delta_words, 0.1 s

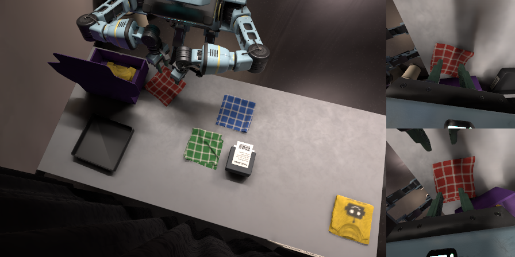R -197 1187 694, 12 98 -17, -59 -7 -81, 37. L -113 1185 627, -17 98 5, -58 -6 -81, 37. Base. Camera 2142, -4 95 30, 100 4 0

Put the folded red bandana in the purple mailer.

R right 5 down 1 away 1 cw 4 L left 3 down 1 near 7 cw 4 B500500500
